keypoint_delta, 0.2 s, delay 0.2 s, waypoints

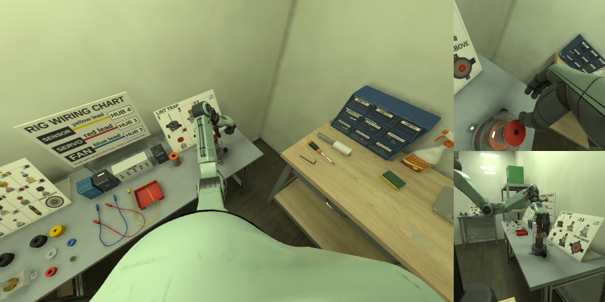R -18 670 635, 0 100 0, 84 0 54, 45, tips 20 28 148, 31 91 150, 8 91 150, -13 49 79. Camera 867, 0 80 60, 100 0 0

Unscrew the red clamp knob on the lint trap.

R492500507490500499508501501t505491501i500500500m500500500r500500500
